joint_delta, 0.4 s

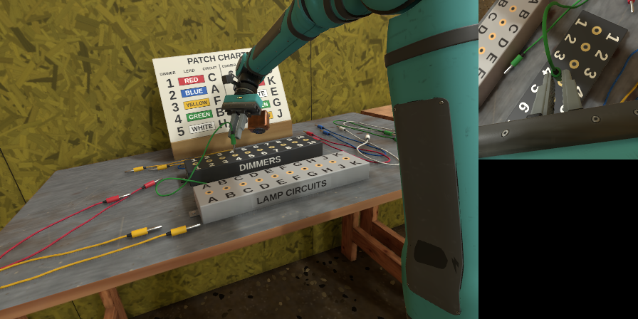R joints 11 8 100 31 101 47, 644 -1 105, -34 58 -74, 87 50 0, 12. Camera 4 355 312, 81 -46 -36, -53 -84 -11

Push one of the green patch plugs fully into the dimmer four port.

R501503509502494493488
